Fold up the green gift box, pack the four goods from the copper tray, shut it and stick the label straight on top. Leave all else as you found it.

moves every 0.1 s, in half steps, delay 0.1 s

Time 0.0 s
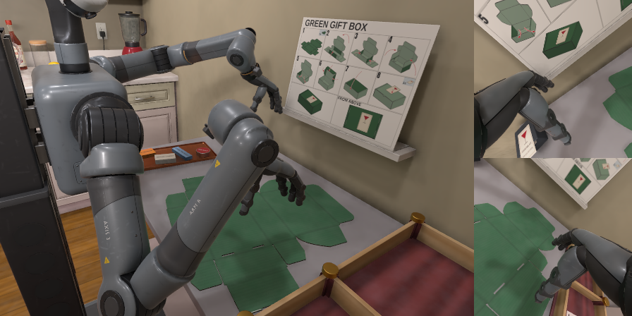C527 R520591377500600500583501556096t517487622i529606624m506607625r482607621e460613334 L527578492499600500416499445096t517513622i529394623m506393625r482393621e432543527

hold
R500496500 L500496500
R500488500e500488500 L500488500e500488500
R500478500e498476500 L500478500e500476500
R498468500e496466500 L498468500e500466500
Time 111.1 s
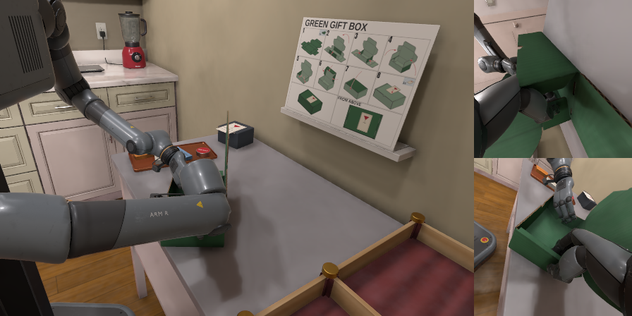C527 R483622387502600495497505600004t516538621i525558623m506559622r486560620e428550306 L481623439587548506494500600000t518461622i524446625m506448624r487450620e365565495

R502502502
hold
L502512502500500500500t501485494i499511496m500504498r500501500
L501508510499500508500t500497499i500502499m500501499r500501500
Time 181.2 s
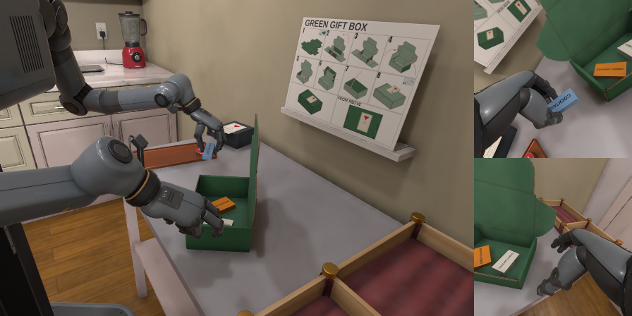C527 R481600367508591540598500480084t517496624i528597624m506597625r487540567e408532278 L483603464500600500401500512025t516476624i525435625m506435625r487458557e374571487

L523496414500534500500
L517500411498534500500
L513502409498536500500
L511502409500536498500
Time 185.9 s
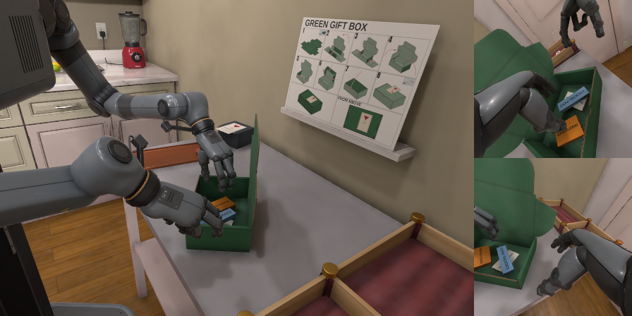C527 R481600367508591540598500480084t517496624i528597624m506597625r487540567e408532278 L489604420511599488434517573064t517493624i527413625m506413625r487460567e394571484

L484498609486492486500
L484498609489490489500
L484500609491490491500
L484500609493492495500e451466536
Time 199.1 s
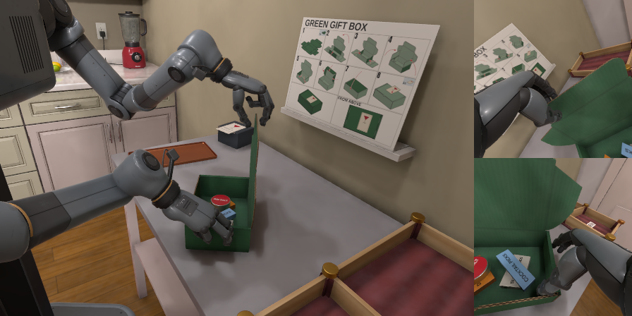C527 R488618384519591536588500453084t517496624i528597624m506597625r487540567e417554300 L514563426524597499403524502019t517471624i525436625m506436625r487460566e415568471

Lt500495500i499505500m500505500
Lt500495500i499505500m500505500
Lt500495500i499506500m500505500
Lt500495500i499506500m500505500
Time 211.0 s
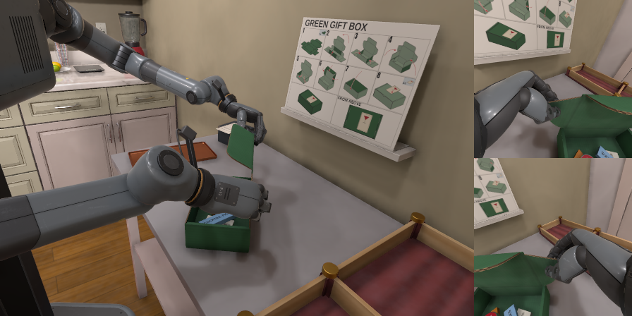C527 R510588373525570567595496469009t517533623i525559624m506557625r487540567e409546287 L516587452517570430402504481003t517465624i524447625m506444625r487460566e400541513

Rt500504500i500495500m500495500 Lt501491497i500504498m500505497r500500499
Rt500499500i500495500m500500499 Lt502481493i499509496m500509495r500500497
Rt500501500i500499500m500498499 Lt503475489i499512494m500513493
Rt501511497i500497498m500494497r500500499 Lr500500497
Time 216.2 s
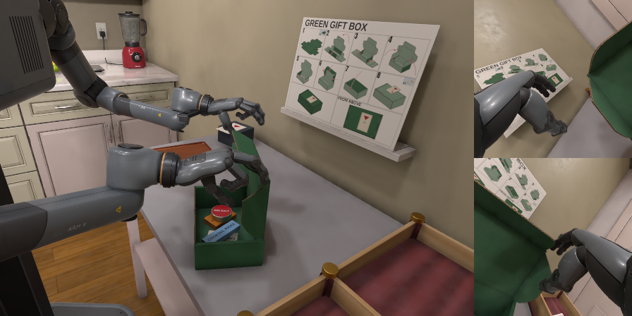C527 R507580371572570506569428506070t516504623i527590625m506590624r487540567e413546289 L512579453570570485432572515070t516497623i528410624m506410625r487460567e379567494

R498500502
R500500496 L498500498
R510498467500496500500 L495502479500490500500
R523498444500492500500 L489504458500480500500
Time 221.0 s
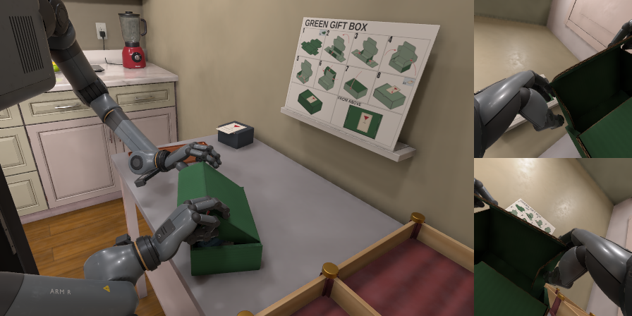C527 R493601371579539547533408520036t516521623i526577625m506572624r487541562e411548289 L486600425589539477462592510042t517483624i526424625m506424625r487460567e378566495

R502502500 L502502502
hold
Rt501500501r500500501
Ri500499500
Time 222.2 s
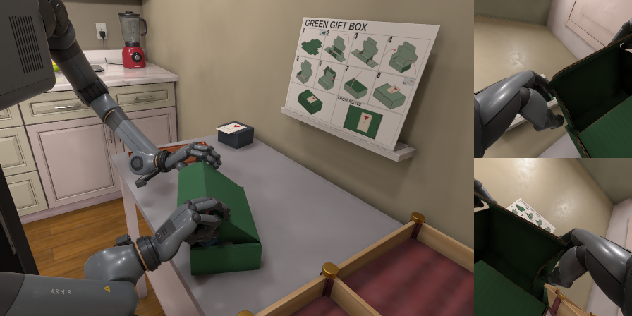C527 R493602371579539547534408520038t516520624i526577625m506572625r487540565e411548289 L486601425589539477462592510042t517483624i526424625m506424625r487460567e378566495

L494476519501490528500t500506500i501493500m500494500
L488472515502486532500i501494500
L487474506502486532500m500496500
L486474498502484532500
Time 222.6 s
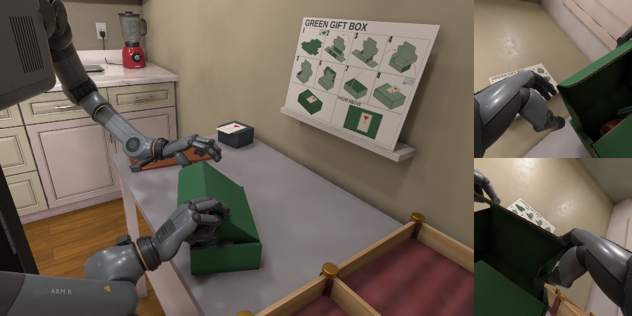C527 R493602371579539547534408520039t516520624i526577625m506572625r487540565e411548289 L484597428581557484444582507052t517487624i527418625m506419625r487460567e369566495

L487474494502484531500e420536397
L486474496503482529500e450524415
L488476497503482529500
L489480495504482533500
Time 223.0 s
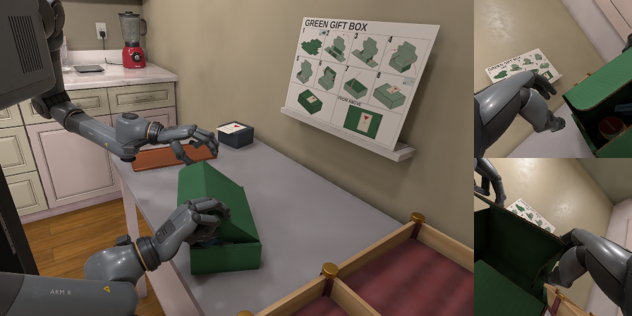C527 R493602371579539547533408520039t516520624i526577625m506572625r487540565e411548289 L480591428565576494424565499054t517488624i527418625m506418625r487460567e354573475

L487480494504484533500
L485482492504484533500
L487480490502484532500
L492482483502486534500
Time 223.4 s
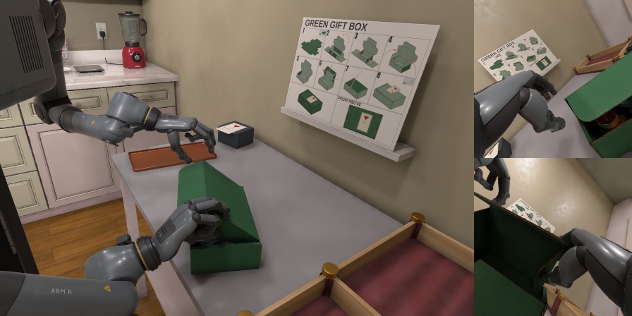C527 R493602371579539547534408520039t516520624i526577625m506572625r487540565e411548289 L477587427547588501412547491054t517488624i527418625m506418625r487460567e358575472

L499486472502488534500e565522450
L508492455498494536500e588518460
L515496443496496536500e606510471
L518498438496498536500e612500476
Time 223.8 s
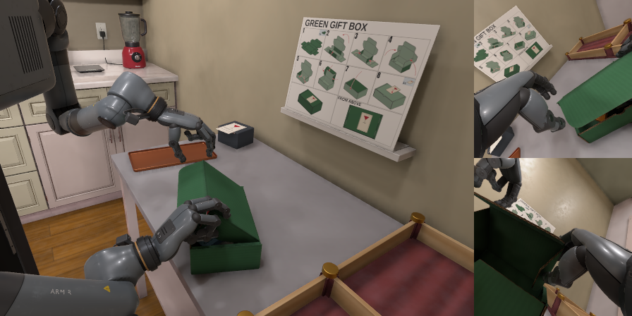C527 R493602371579539547534408520039t516520624i526577625m506572625r487540565e411548289 L477585419522597502404522485054t517488624i527418625m506418625r487460567e372579462

L518500434496500534500e608492475
L517506428497500524500e595486482
L517510426499500512500e580482488
L515518443499500506500e557482499
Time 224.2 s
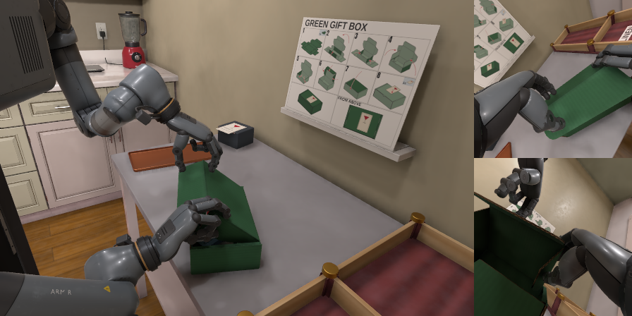C527 R493602371579539547534408520039t516520624i526577625m506572625r487540565e411548289 L480586403501600500401502484054t517488624i527418625m506418625r487460567e395578457

L511524463e537486507
L506516483e519494508
Le505498505
L500500500
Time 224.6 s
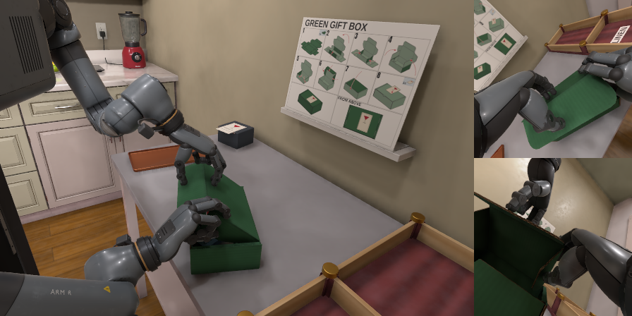C527 R493602371579539547534408520039t516520624i526577625m506572625r487540565e411548289 L481590396499600500401500484054t517488624i527418625m506418625r487460567e404575457

hold
R502498498i500499500m500500499
R508486483491504511500t500494501i500505501m500507500r500500501 L500500500
R516472468481506522500t500481501i501516502m500520501
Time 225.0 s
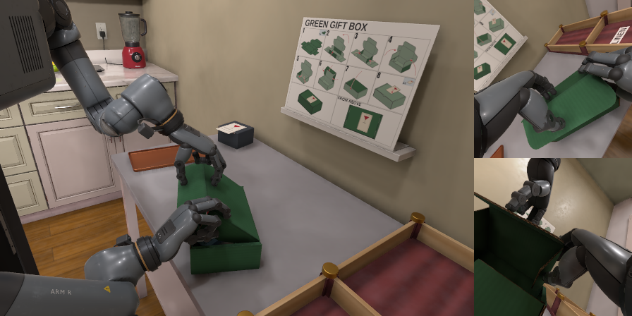C527 R494601369578543545537410522041t516519624i526578625m506574625r487540566e410546287 L482590396500600500401500484054t517488624i527418625m506418625r487460567e404575458

R516476472479508526500t501476500i502524500m500526501
R516490484476508527500t501478498i502518499m500524499
R515500494476508527500t500486498i501511498
R517500496476508527500
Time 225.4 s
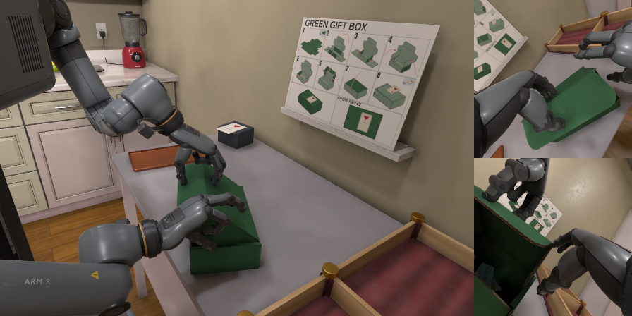C527 R497599365571563533554422533089t517495624i529601625m506600625r487540566e409539282 L481590396500600500401500484054t517488624i527418625m506418625r487460567e404575458

R516500498476508527500
R518498498476508527500e512488499
R518500500476508527500
R520502500477506525500
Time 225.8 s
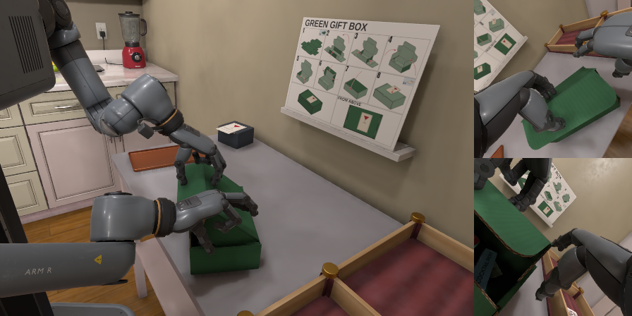C527 R501599364557581516571442541096t517490623i529602625m506604624r487540566e409537281 L481590396500600500401500484054t517489624i527418625m506418625r487460567e404575458

R522506503481500524500 Lm500501499
R524508505485490522500
R527512507491480521500
R529514510498472520500
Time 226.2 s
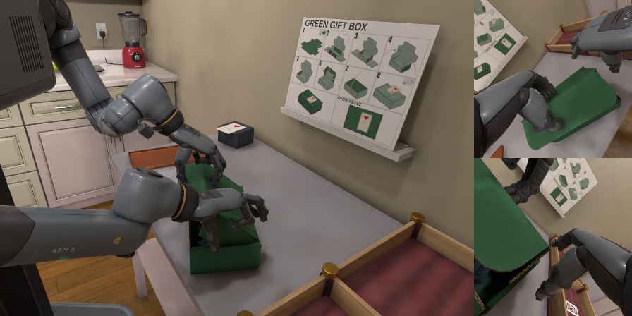C527 R505601364541591507577462551096t517490623i529602625m506604624r487540566e418530283 L481590396500600500401500484054t517489624i527418625m506418624r487460567e404575458

R529516514500468518500
R530516516500468518500 Lt500499500
R530516516500468518500 Lm500500501
R532516516500468518500
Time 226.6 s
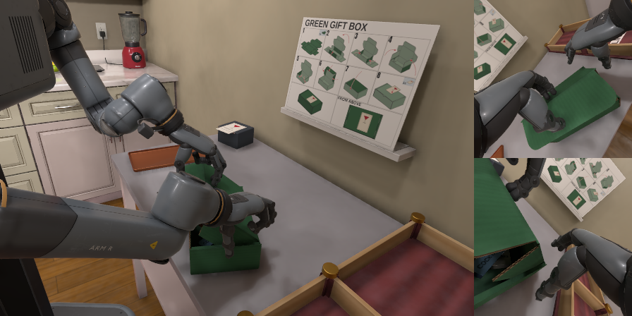C527 R511605368525596514567473569096t517490623i529602625m506604624r487540566e427525288 L481590396500600500401500484054t517489624i527418625m506418624r487460567e404575458

R532518516500468518500
R532518518500468518500
R528522520500468518500
R522528519498470518500
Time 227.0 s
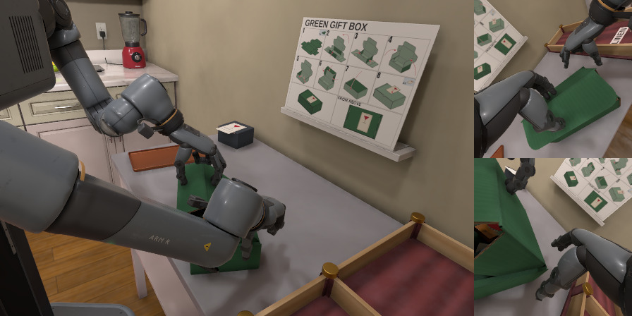C527 R518610371507598518551481584096t517490623i529602625m506604624r487540566e439523299 L481590396500600500401500484054t517488624i527418625m506418625r487460567e404575458

R508538519498476514500
R494544517499482510500
R483538510499490506500
R479526503500496502500
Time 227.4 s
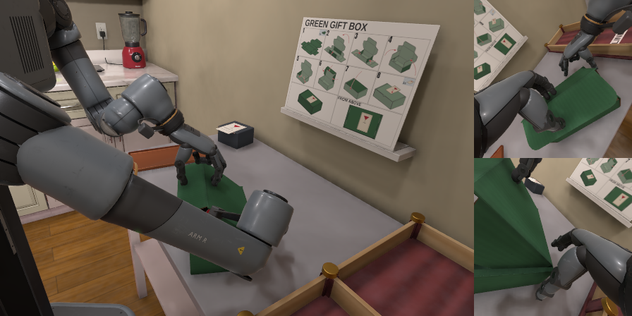C527 R517619376494598517537486592096t517490623i529602625m506604624r487540566e445530315 L482590396500600500401500484054t517488624i527418625m506418625r487460567e404575458

R486512500
hold
hold
hold
R496500500 L492512501502498484500e492500529
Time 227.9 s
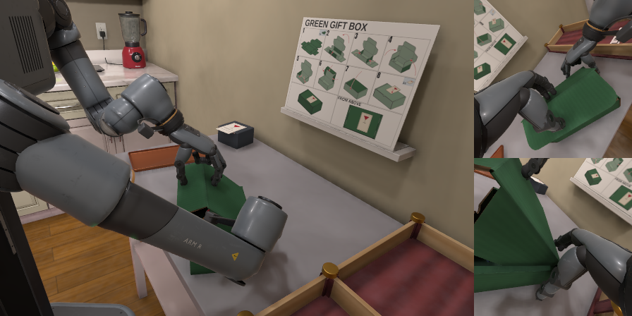C527 R516620376494598517537486592096t517490623i529602625m506604624r487540566e445531314 L481590396500600500401500484054t517488624i527418625m506418625r487460567e404575458

R494500499 L486522500504498468500e480502546
R494500499 L486520500506500468500
L492514499505502474500
L498510500503500474500
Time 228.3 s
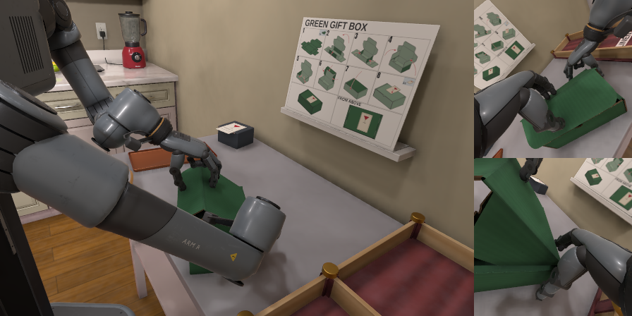C527 R515620375494598517537486592096t517490623i529602625m506604624r487540566e444530313 L480593396517599503403517484054t517488624i527418625m506418625r487460567e402575464

L502510500503500472500t500497500i500503500m500503500
Ri500503499 L502512500506500468500t500498500i500501500m500501499
L500514500506500465500t501494500i500503500m500503499r500500499
L500514500505500462500t501490499i500505500m500505499r500500497
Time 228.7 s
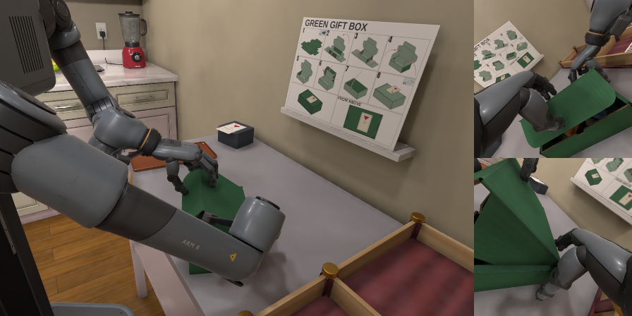C527 R515621375494598517537486592096t517490623i529602625m506604624r487540566e444530313 L481595396537593506409537485051t516487623i527420625m506420625r487460567e399575468

L502514500505502462500t501489499
L502512500506502468500i500505500m500505500r500500497e508494513
L502512500505500474500t501492499i500505499m500505499r500500497
L502512500503500478500t500494500i500504500m500504500r500500497
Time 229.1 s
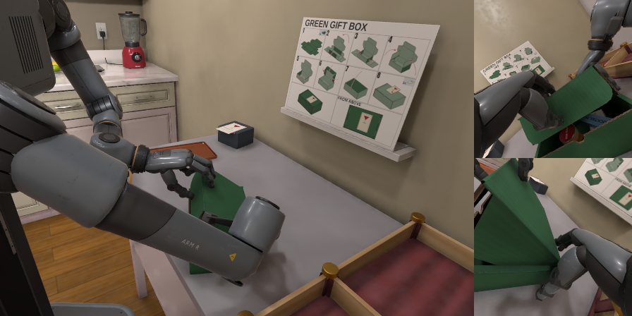C527 R515620375494598517537486592096t517490623i529604624m506604624r487540566e444530313 L481597396560580510421561487041t517480623i526423625m506423624r487460564e399575472

L500512500503500478500t500497500r500500497
R500500500 L496516500503500478500t500499500i500501500m500501500
L494522499503500478500m500501500r500499499
L494524499504500480500t500501500i500499500r500499501
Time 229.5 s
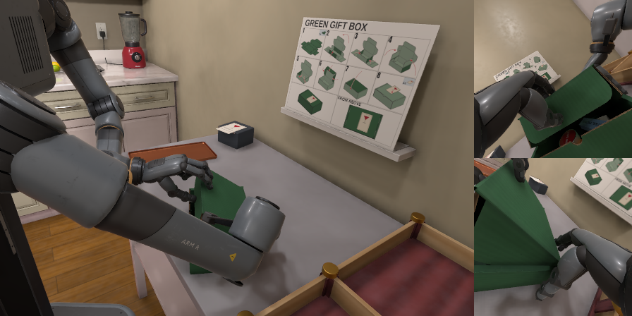C527 R515620375494598517537486592096t517490623i529604624m506604624r487540566e444530313 L481599396572568512433573489038t517479623i526425625m506425624r487460560e399574472

Ri500499500 L492524499504500484500m500500501r500500502
L492522499501500490500t501501500r500500503
L494518499t501501500
L498510500500500498500t501502500m500501499r500500502
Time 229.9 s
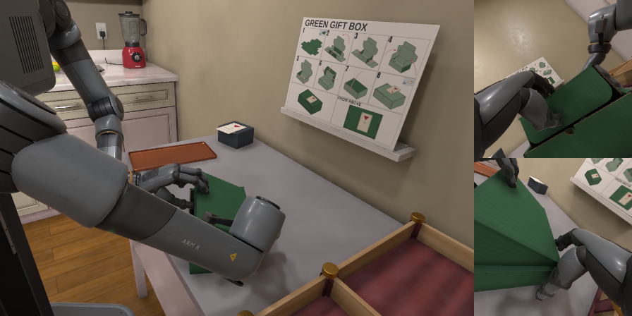C527 R515620375494598517537486592096t517490623i529602625m506604624r487540566e444530313 L479603396579559513441580490040t516480623i526424625m506424625r487459562e399575470

Ri500503499 Lr500500502
Ri500504499
Ri500505498
L502500500500500502500m500500501r500500501
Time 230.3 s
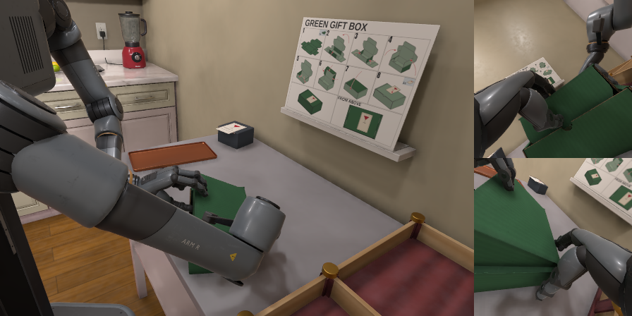C527 R515620375494598517537486592096t517490623i529602625m506604624r487540566e444530313 L479604396580559513442581491042t517482623i526424625m506424624r487459564e399575470

L498500502499502510500t500503500i500498500m500498500
L496502501495504522500t500506501i501494500m500494500r500501502
Ri500499500 L496504501495504526500t500509501i501492500m500492500
Ri500498501 L494502499497504528500
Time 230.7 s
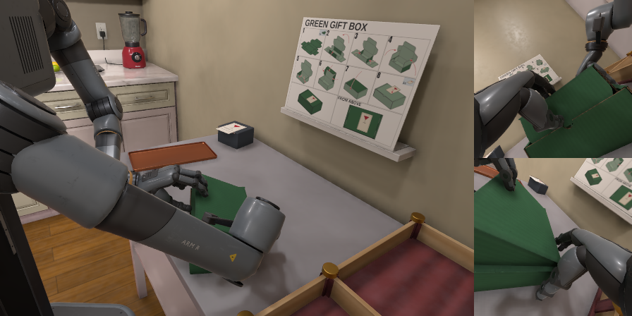C527 R515621375494598517537486592096t517490623i529606623m506604624r487540566e444531313 L478605396573568510433574490050t517486624i527419625m506419625r487460566e397575472

Ri500499501 L492502499496502532500i500496500m500496500e491500507
L490504499496500534500e492502501
Ri500499501 L488506501496498536500e488504497
Ri500498501 L490506499496500536500
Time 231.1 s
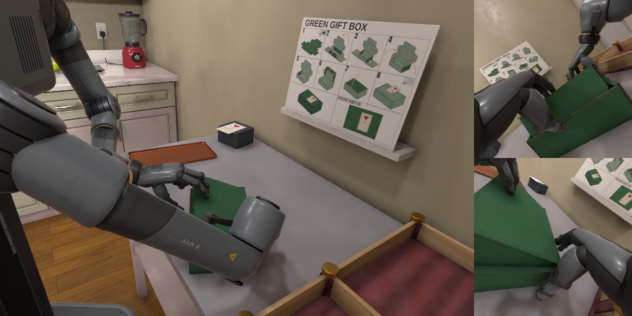C527 R515620375494598517537486592096t517490623i529605624m506604624r487540566e444530313 L476606396558581508419558489061t517491624i527413625m506413625r487460567e396575473

L492506499496500536500i500501500
L494506499496500536500
L496504500496500532500i500502500m500502500
L498504500497500528500
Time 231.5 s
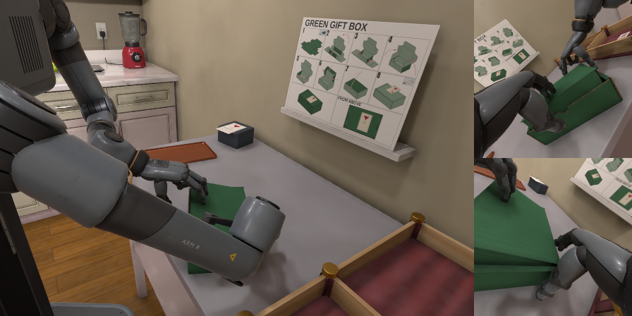C527 R515621375494598517537486592096t517490623i529602625m506604624r487540566e444530313 L473607395533594504407534488062t517491624i527413625m506413625r487460567e394576471

L498504500498498516500m500503500
hold
L500500500500500500500m500503499
hold
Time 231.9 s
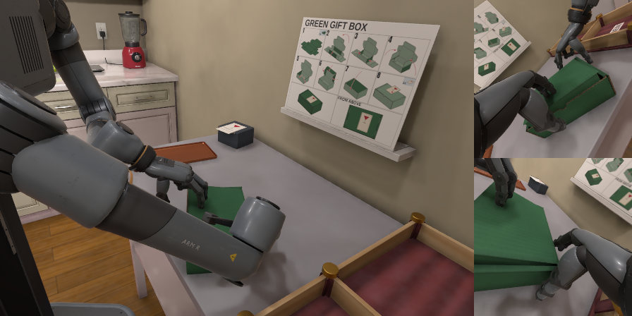C527 R515621375494598517537486592096t517490623i529602625m506604624r487540566e444530313 L472608395521598503403521487060t517491624i527415625m506414624r487460567e394577469

hold
L498508500
L498516500m500499501
L496518500
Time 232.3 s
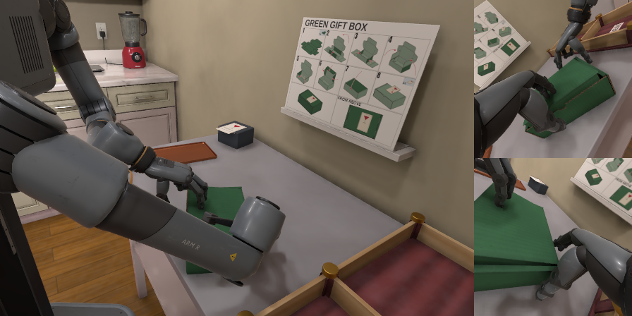C527 R515621375494598517537486592096t517490623i529602625m506604624r487540566e444530313 L472609395521598503403521487060t517491624i527415625m506416624r487460567e394577469

L498518500
L498516500
L498514500
Le503498504
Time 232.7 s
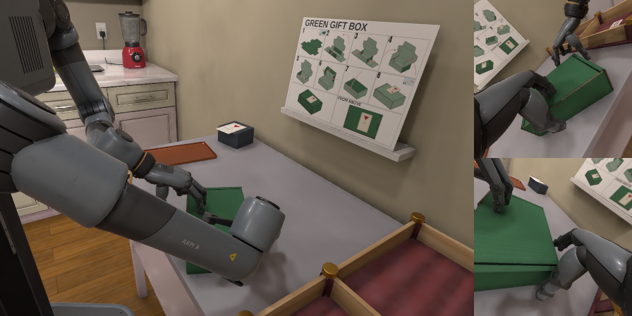C527 R515620375494598517537486592096t517490623i529602625m506604624r487540566e444530313 L472612395521598503403521487060t517491624i527415625m506415625r487460567e393577469

hold
hold
R504486497 L498468502
R509470493 L495438511500498502500t500499499i500503500m500503500
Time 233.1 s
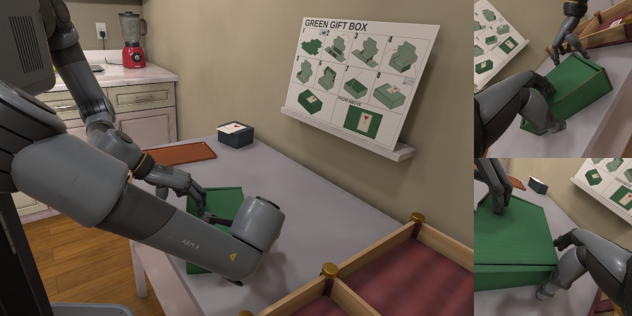C527 R515620375494598517537486592096t517490623i529602625m506604624r487540566e444530313 L471612395521598503403521487060t517491624i527415625m506414625r487460567e393577469

R505462493500504498500 L498450548499494508500t500493500i499508500m500508500
R499460492500510498500 L501480589500488514500t500489500i499512500m500512500e482490544
R495458491499514496500 L505494607500484516500t500488500i499512500m500512500e479486552
R491458491499516494500 L506496612498482516500t500490500i499511500m500511500e476486549
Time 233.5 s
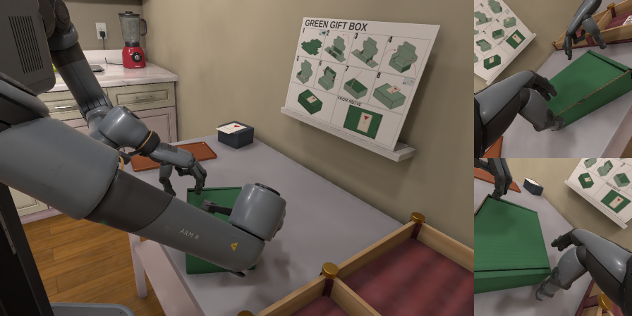C527 R516612373496598517541486590096t517490623i529602625m506604624r487540566e444525308 L471604408514599504403514481043t517484624i526424625m506424625r487460567e391576475

R485464490501516494500 L507496610498482514500t500492500i500505500m500505500e472484545
R481468488501516494500 L507494608499484512500t500497500i500504500m500504500e473482543
R473476487499516496500 L505494607499484510500t500497500e470480545
R466486486499516496500 L505496609501482506500t500497499i500503499m500503499e469478542
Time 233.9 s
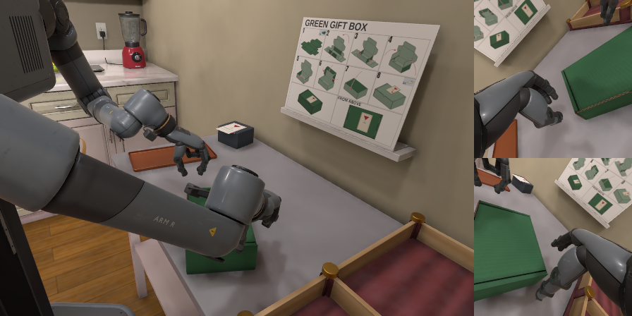C527 R512604371503599517552484584096t517490623i529602625m506604624r487540566e440517299 L472603433503600503405504468027t517475624i525432625m506432625r487460567e385572485

R458496485499516496500 L504496611502482502500t500498500i500501500m500501500e467476540
R452502482500514496500 L505496609502484498500e465476540
R450506482500514496500 L503496607502484496500i500499500e463474536
R448508481499514496500 L503496607505484493500e462472532
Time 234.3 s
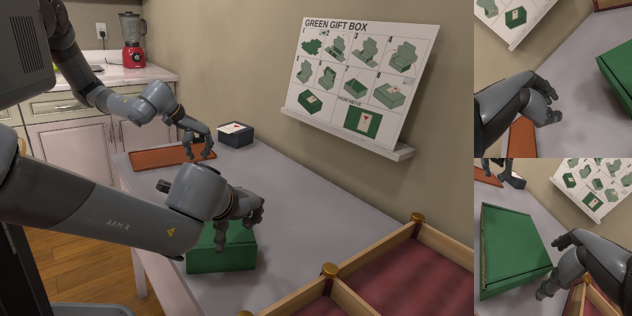C527 R502604367509598515562483577096t517490623i529602625m506604624r487540566e431513288 L473602460502600504411503455024t517473624i525434625m506433625r487460567e375565497

R448510481499512496500 L503496607507484489500e458472529
R452510484500512496500 L501498607508484487500e459474525
R469506490500508498500 L501498607510484485500e459476519
L501496607512484481500e460478513
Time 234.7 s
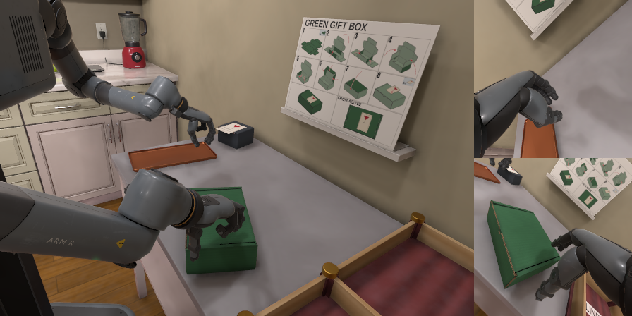C527 R492605364513598514568481571096t517490623i529602625m506604624r487540566e424514283 L474602481509599509417512446024t517473624i525433624m506433625r487460567e368561501

L501498607515484478500e461480509
L501500605517484478500e465488504
R500500500 L501498605517484476500e472494497
L499498605519484474500e477498493
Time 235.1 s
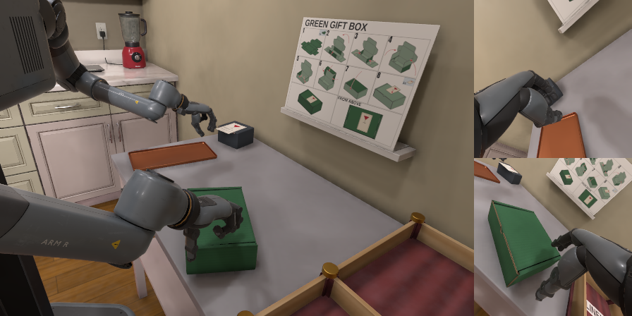C527 R492605363513598514568481571096t517490623i529602625m506604624r487540566e423515282 L475601506523595521427531439024t517473624i525433624m506433625r487460567e360556504

L499498603521484474500e483504490
L500500597521484476500e493508489
L501502559514490486500
L500500518
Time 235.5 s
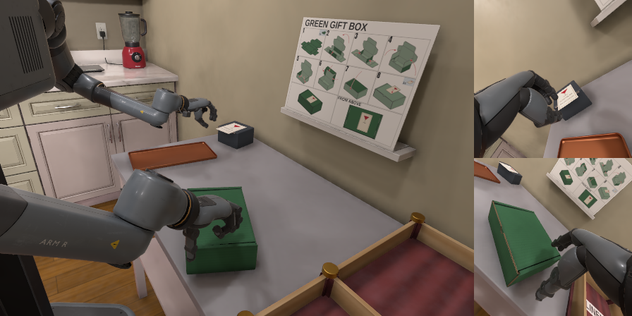C527 R492605363513598514568481571096t517490623i529602625m506604624r487540566e423514282 L475601528535586538442552437024t517473624i525433624m506433625r487460567e356557502

L500498500
hold
hold
hold
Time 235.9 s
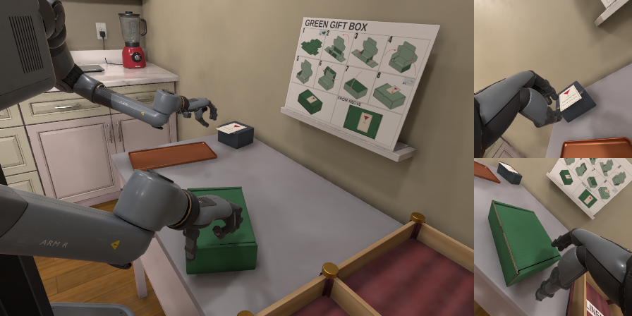C527 R492605363513598514568481571096t517490623i529602625m506604624r487540566e423514282 L475600528536585539443553438024t517473624i525433624m506433625r487460567e356557502

hold
Re494508497
hold
Re483518492
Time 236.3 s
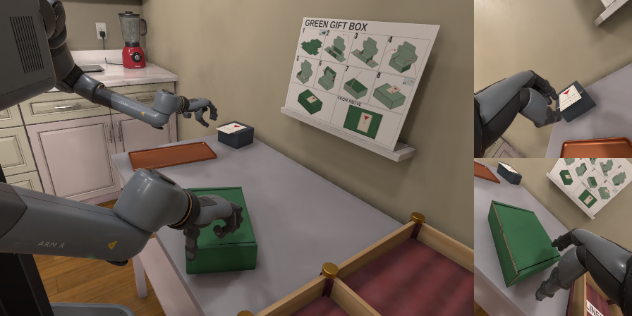C527 R492605363512598514568481571096t517490623i529602625m506604624r487540566e422515281 L476601528536585539443553438024t517473624i525433624m506433625r487460567e356557502

hold
Re483524494
Re479530493
Re478532495
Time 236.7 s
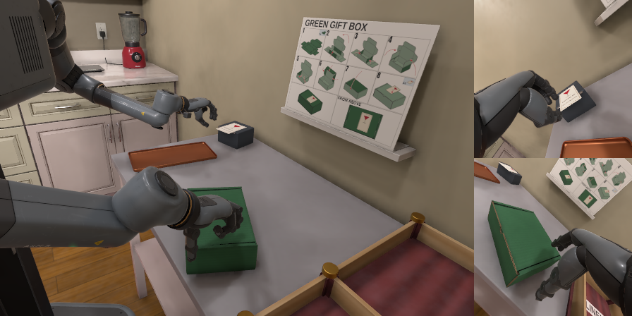C527 R492605363512598514568481571096t517490623i529602625m506604624r487540566e419519280 L476601528536585539443553438024t517473624i525433624m506433625r487460567e356557502

Re476532495
Re472540497
Re470544498
Re468552502
